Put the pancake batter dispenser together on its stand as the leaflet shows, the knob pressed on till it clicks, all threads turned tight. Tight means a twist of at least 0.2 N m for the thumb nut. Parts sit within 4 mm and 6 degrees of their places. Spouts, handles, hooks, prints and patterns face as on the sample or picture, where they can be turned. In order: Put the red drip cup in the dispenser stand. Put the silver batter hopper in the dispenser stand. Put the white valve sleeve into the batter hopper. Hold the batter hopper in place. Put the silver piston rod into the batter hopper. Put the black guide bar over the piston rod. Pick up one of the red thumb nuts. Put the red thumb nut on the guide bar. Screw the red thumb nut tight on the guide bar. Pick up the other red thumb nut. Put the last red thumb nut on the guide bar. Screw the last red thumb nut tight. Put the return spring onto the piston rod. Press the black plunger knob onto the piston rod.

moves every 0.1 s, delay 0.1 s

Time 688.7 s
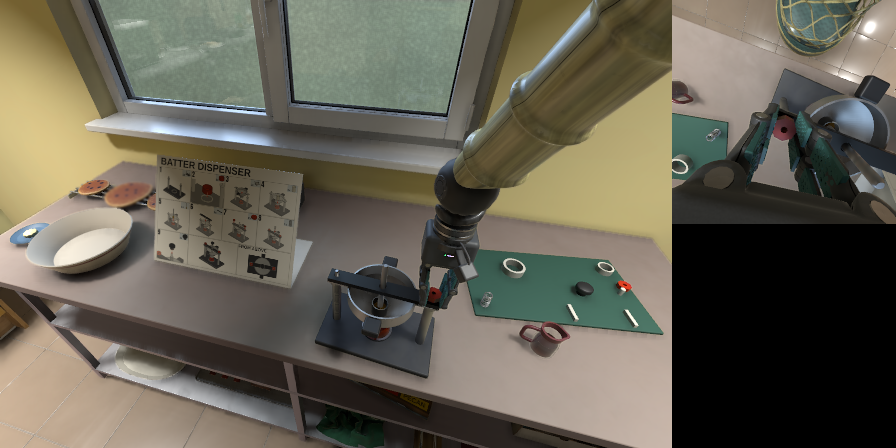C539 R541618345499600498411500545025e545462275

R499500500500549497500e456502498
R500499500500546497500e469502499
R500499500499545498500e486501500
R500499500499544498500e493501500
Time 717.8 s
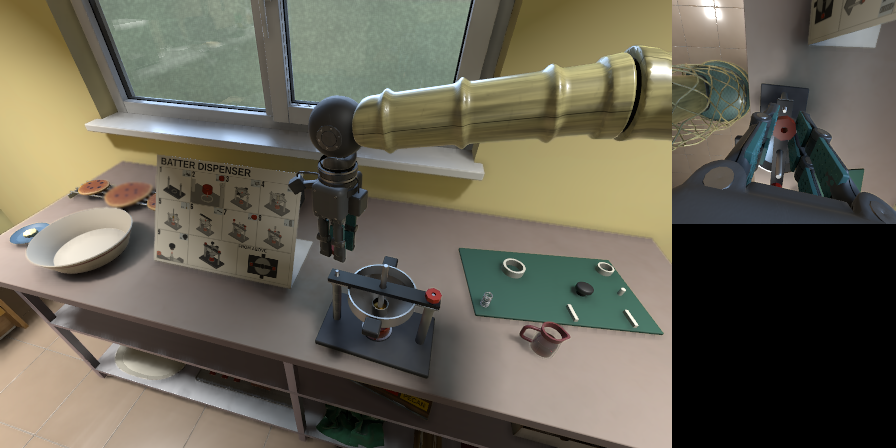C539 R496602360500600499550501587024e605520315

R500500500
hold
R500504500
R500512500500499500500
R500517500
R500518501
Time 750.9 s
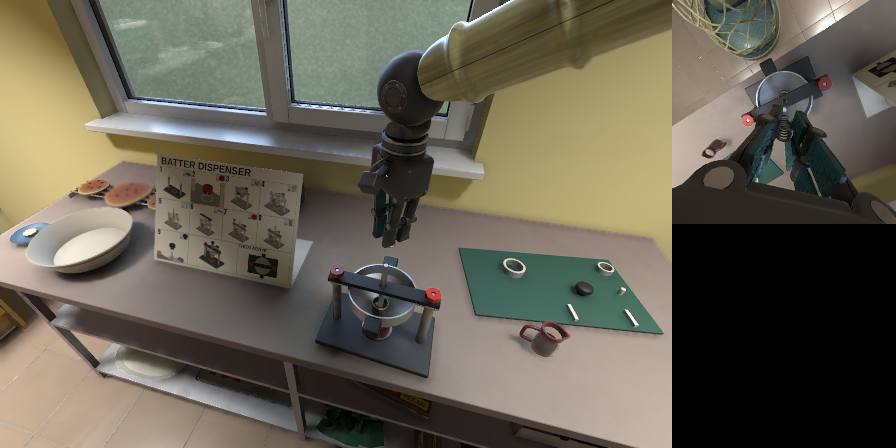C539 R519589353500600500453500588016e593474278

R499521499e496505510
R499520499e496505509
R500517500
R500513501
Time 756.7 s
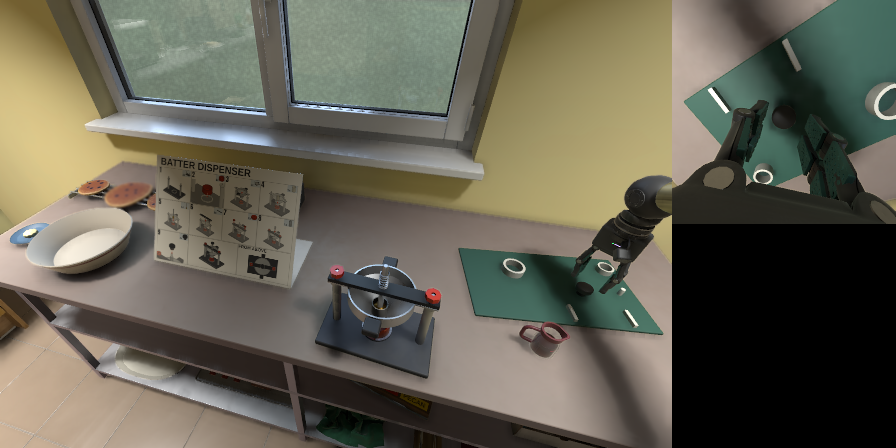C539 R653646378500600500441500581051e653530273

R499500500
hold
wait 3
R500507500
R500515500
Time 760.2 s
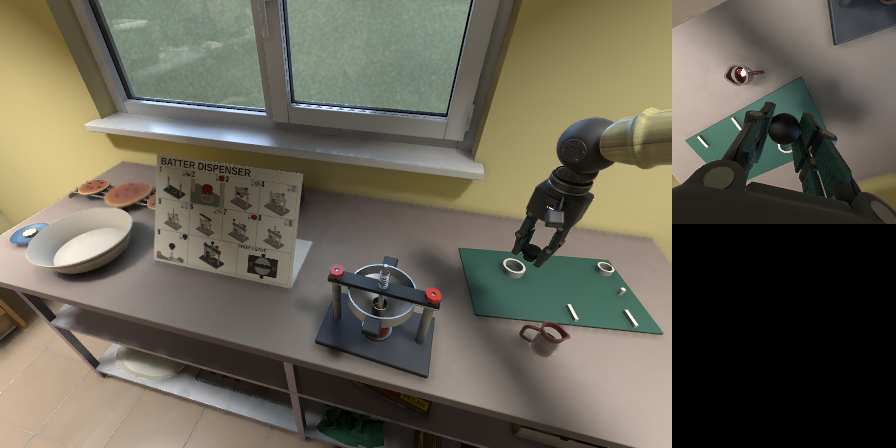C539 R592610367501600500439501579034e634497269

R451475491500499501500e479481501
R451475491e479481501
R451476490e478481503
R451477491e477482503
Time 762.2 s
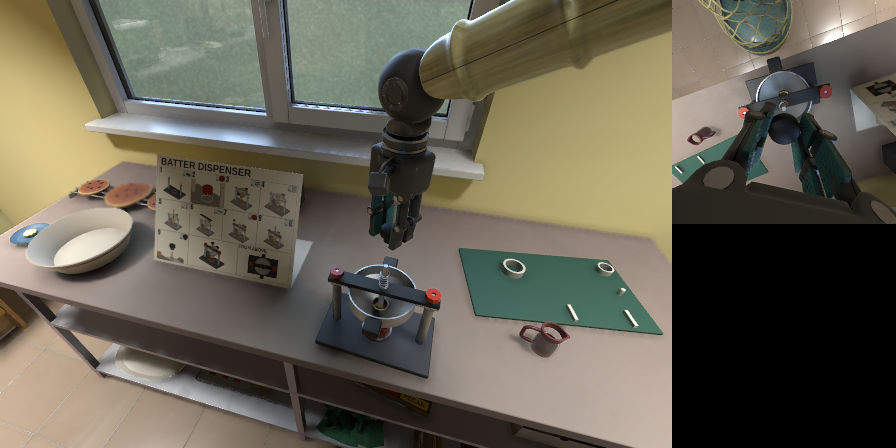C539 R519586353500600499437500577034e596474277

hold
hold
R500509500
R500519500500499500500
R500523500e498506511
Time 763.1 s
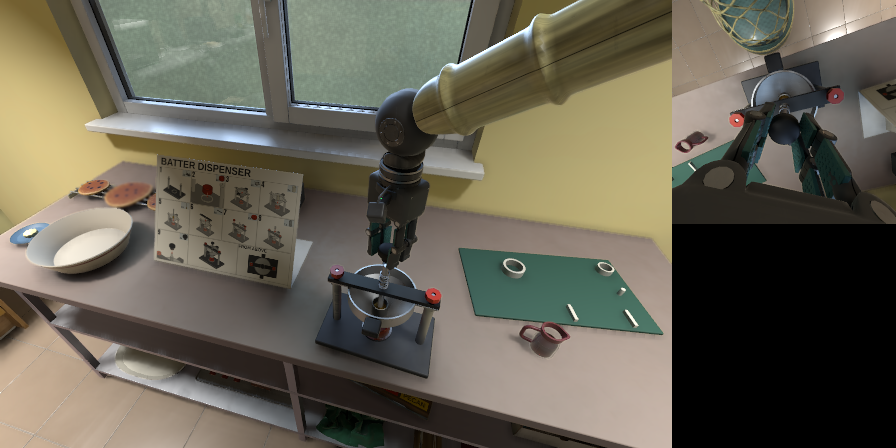C539 R519600352500600499436501577034e594478284

R499512500e497503506
R500510500e498503505
R500508500e498502504
R500508500e498502504
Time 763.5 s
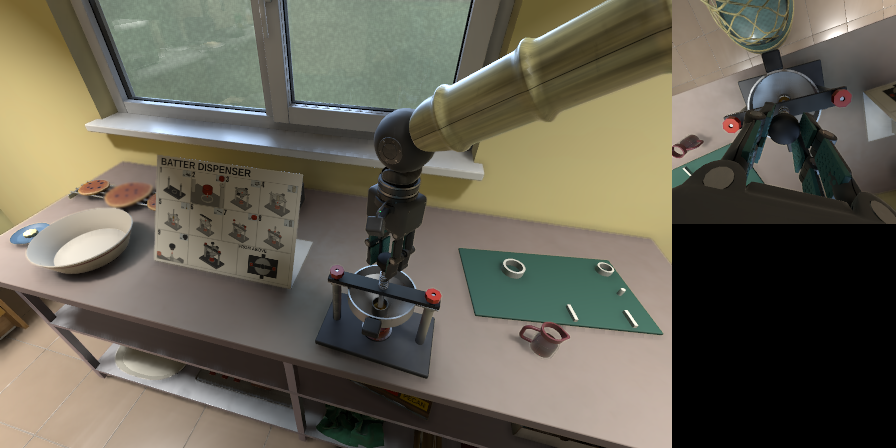C539 R519605353500600499436500577034e593479286

R500508500e498502504
R500510499e498503505
R500514500e497504506
R500515500e497505507
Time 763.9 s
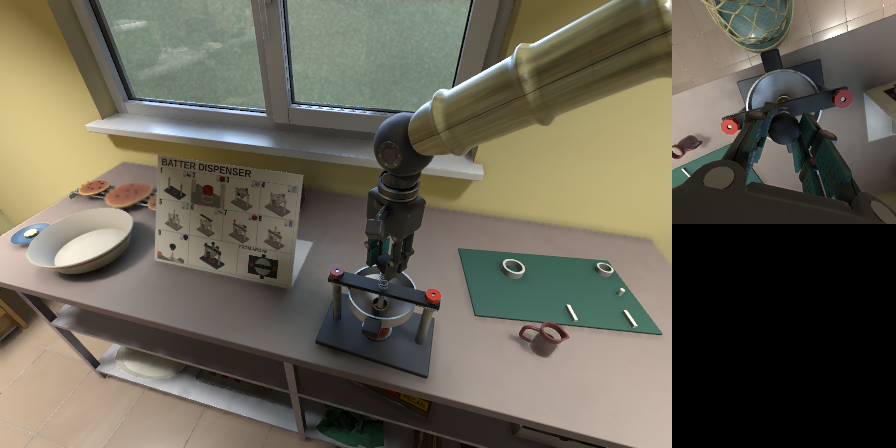C539 R519606353500600500436500577034e592479287

R500516500e498505507
R501516500500500500500e498505507
R501516500e498505506
Re497505506
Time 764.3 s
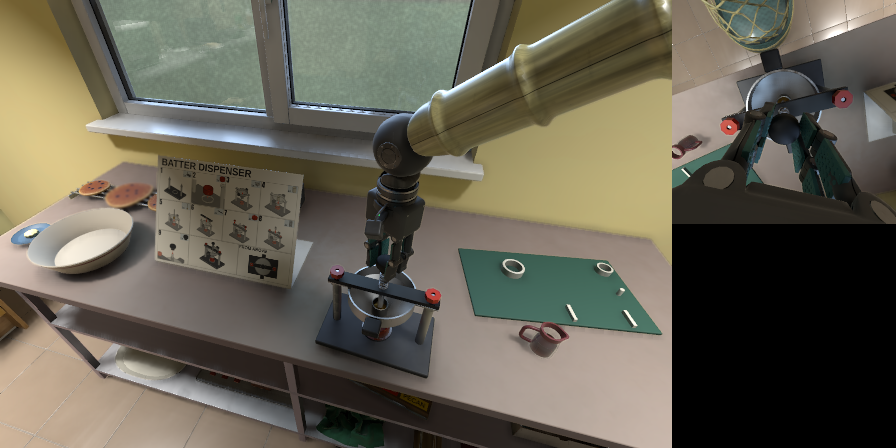C539 R519606353500600500436500577034e592479287

hold
R501515500
R501508500
R501502500500500500516
R500501500
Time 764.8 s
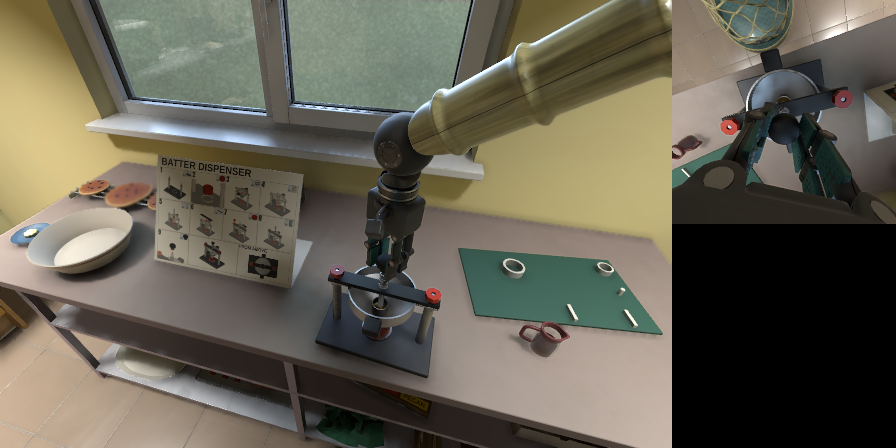C539 R519605353500600500436500577034e592479286

hold
hold
R500497500
R500489500e504498496
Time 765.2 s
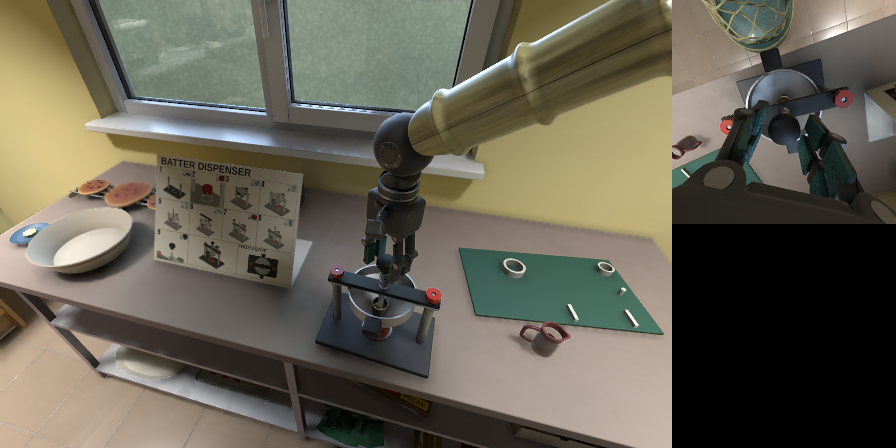C539 R519605353500600500436500577050e592478286

R500479499500500500530e507496491
R501468498e508492485
R503461497e509490479
R510464491e514491475
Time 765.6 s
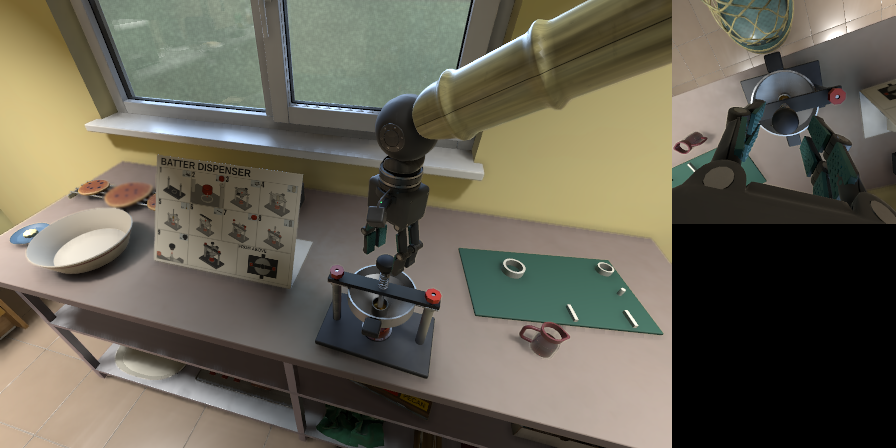C539 R519595352500600500436500577079e596475279

R518473484e519493472
R526483477e525495469
R530491472e528497468
R525495476e522499474
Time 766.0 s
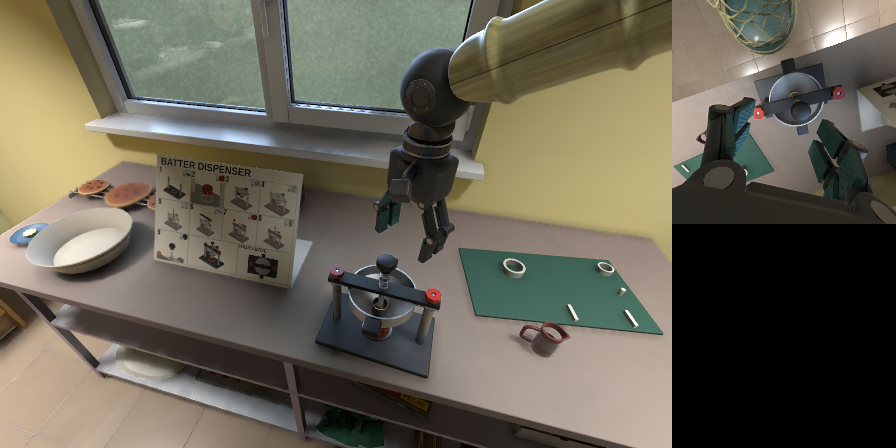C539 R528584344500600500436500577080e606473265

R517497484e515500482
R508500493499500499500
R502500498
hold
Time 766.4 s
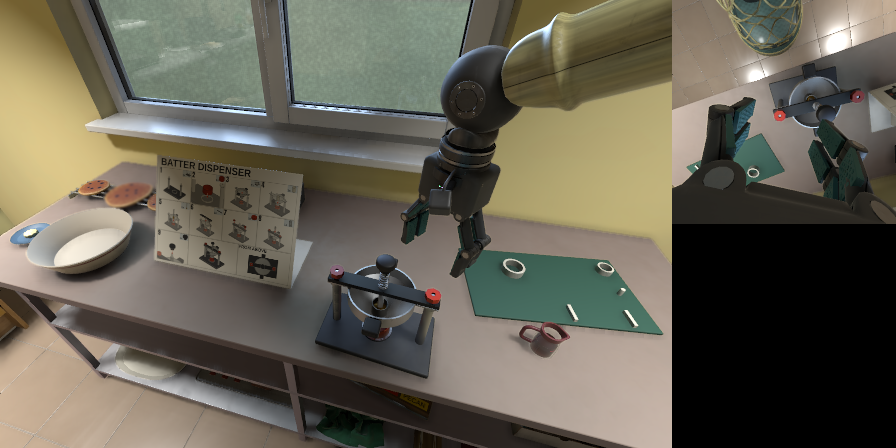C539 R535583338500600500436500577080e610473260

hold
hold
hold
hold
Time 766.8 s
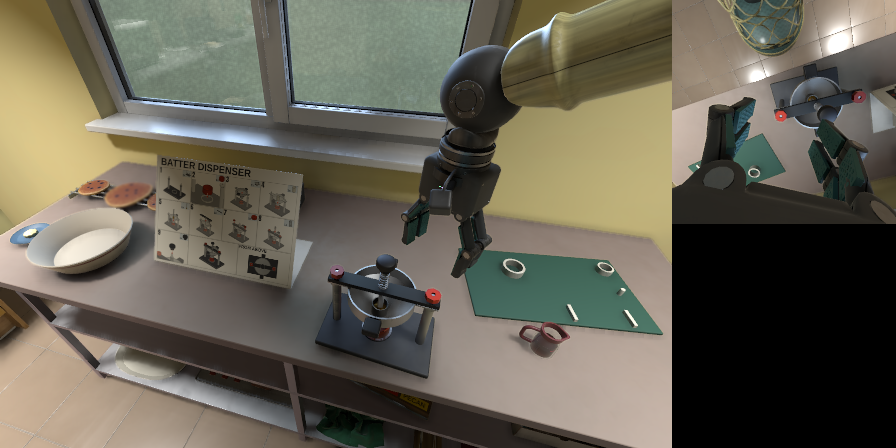C539 R535583338500600500436501577080e610473260

hold
hold
hold
hold
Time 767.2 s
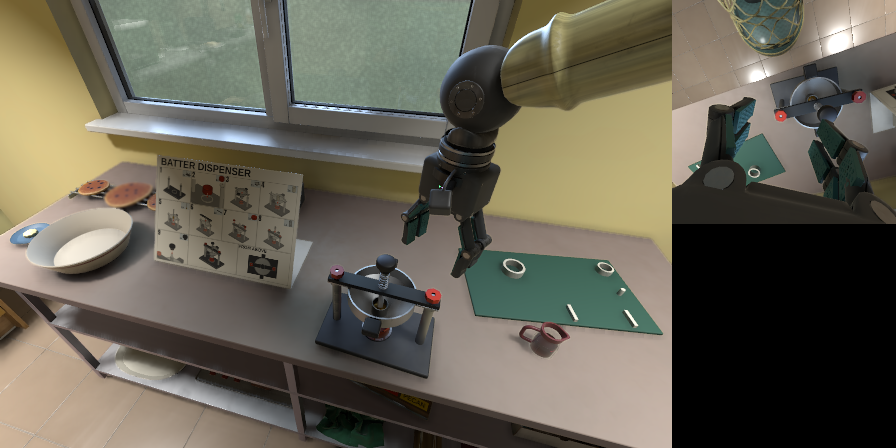C539 R535583338500600499436501577080e610473260

done
